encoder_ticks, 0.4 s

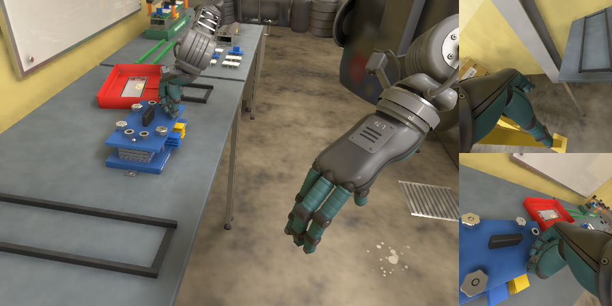R joints 82 66 -90 120 59 -114 136, 452 -366 87, 0 0 -100, 7 -100 0, 17, tips 21 32 123, 24 61 124, 7 66 126, -10 42 56. L joints 59 57 -40 126 58 -98 52, 498 235 230, 0 0 -100, -100 0 0, 96, tips 15 12 123, 21 -106 124, 4 -106 125, -12 -107 122. Torso joints 261. Base. Camera 792 433 533, -46 -69 -56, -85 53 5
2979,2794,1028,3415,2719,753,3599,17,21,32,123,24,61,124,7,66,126,-10,42,56,2724,2691,1594,3480,2703,935,2634,96,15,12,123,21,-106,124,4,-106,125,-12,-107,122,261,0,0,2048

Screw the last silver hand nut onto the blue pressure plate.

2978,2814,1027,3437,2710,769,3567,18,20,30,123,24,63,125,7,69,126,-10,42,56,2722,2693,1595,3484,2704,935,2637,96,15,12,123,21,-106,124,4,-106,125,-12,-107,122,261,0,0,2048
